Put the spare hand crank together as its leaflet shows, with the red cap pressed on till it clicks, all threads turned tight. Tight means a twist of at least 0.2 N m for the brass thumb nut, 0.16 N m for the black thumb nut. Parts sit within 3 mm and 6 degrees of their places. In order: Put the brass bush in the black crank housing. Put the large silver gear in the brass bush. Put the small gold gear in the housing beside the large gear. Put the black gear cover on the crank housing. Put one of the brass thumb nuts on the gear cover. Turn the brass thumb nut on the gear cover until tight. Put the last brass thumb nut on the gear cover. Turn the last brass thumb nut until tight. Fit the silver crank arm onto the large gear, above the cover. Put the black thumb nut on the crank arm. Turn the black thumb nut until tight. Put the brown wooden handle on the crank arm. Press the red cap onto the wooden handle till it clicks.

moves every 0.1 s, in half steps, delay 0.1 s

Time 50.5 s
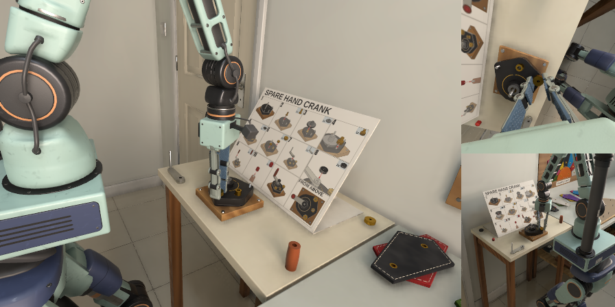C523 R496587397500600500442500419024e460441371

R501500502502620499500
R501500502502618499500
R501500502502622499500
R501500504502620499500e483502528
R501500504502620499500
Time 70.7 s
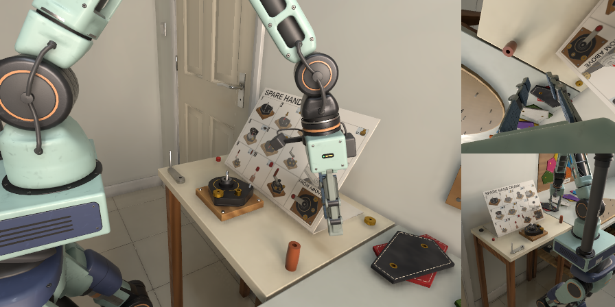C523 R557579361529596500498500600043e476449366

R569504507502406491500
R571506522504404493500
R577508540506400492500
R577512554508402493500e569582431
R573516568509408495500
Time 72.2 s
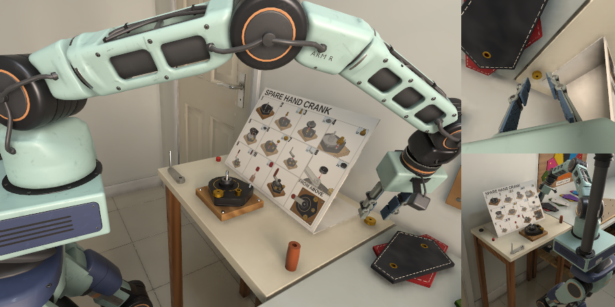C523 R592592388501590544400500502043e511495344

hold
R502512508
R504524513
R503530516
R502522512
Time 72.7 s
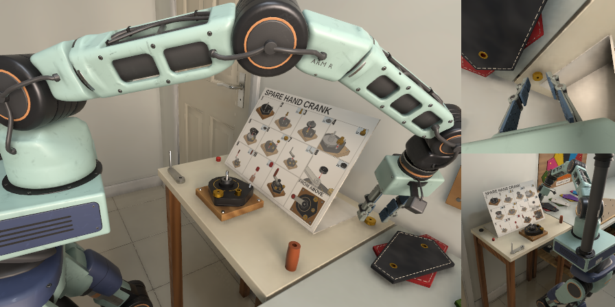C523 R592596390501590544400500502043e512498345

R500514506
hold
hold
R500498500500500500460
R500500500500500500460
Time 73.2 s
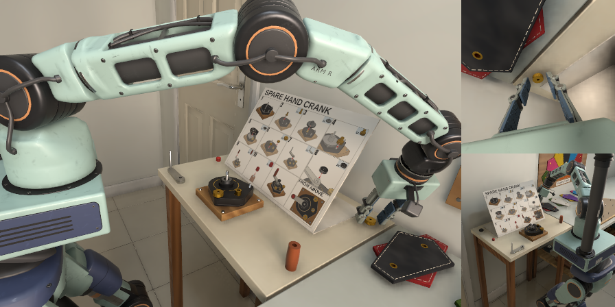C523 R592597391501590544400500502041e512500346

R500500500500500500460
hold
hold
hold
hold
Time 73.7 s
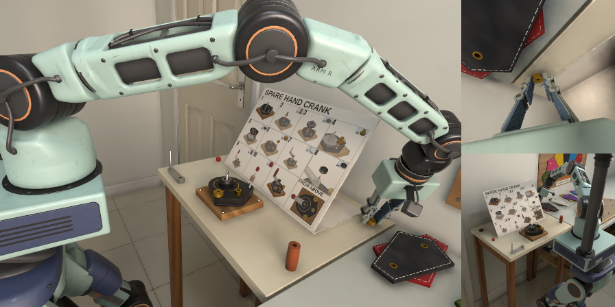C523 R592597391501590544400500502024e512500346

hold
R483482486500494500500
R467464472500488500500
R445458456500482500500
R426468447501474502500
R414474444501468502500
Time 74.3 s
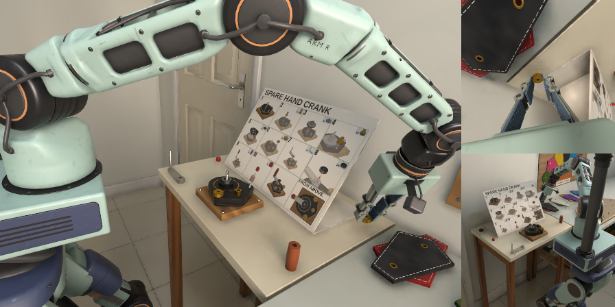C523 R581590382496590543401500489024e507488338

R409478446501464502500
R404482458501462502500
R399484468501458502500
R399484482499456502500
R398486499499454502500
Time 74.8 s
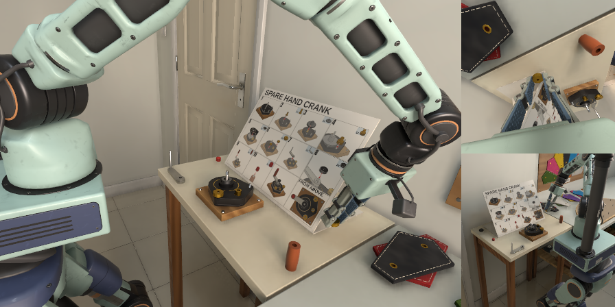C523 R555585372481590539411501455024e497474328

R400486522499450502500
R406484541501450502500
R416484561501452502500
R426486574501456502500
R437488583499460502500
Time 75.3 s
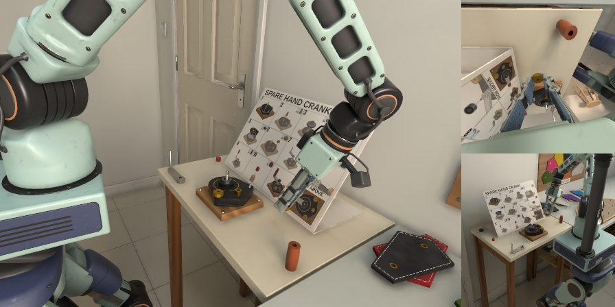C523 R531581383466590527439501421024e492465334

R446490591501464502500
R455494593500468500500
R459500594500470500500
R470508580500476500500
R482512558502484501500
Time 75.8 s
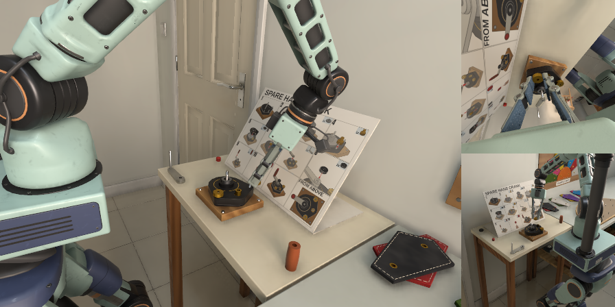C523 R519580407459590514465499406024e495465349

R492508529
R497502509502498499500
hold
hold
R502504499
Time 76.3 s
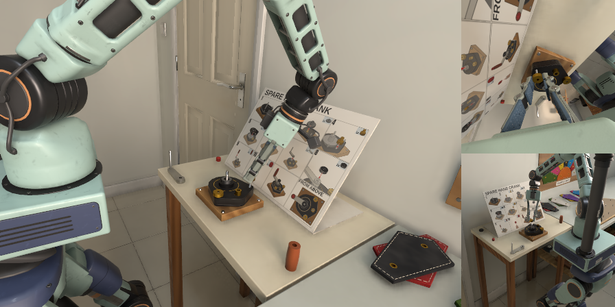C523 R517582411459590514468500405024e496467351

R501508502
R499512502
R500514500
R499514498
R499514498
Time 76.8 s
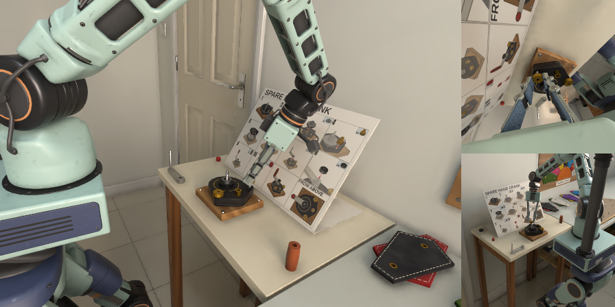C523 R517584411458590515468501405024e497468351

R499516498
hold
R500502500498500501500
R500500500
hold
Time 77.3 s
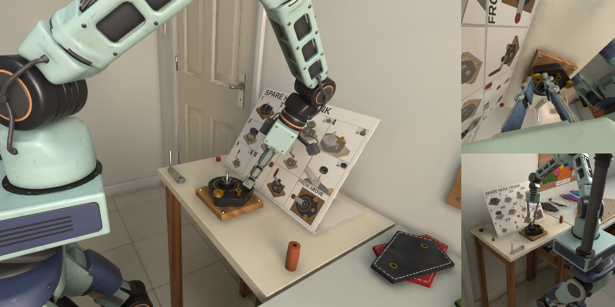C523 R517586411458590514468500405023e498469351

R500500500500500500516
hold
hold
hold
R500500500499496498500
R501498502497476490500
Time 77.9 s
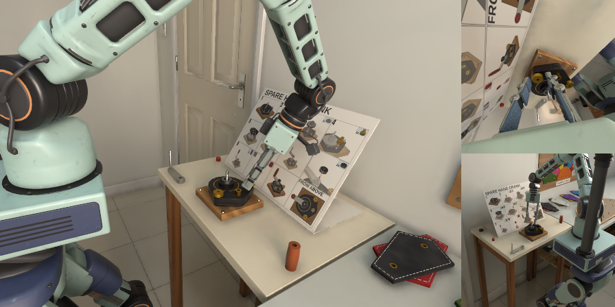C523 R517586411459590514468500405039e498469351

R499496502496454480500
R497496503497434470500
R497498503500420465500
R497500503506414463500
R496502501511418466500
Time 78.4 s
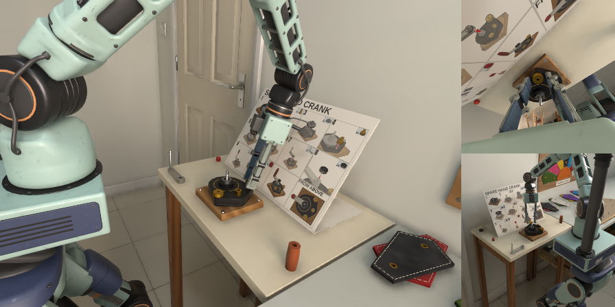C523 R517585412479598496523501403039e491460358

R498502499512428471500
R498502501511448480475
R500502500508472491500
R500500500
R500500500500500500500
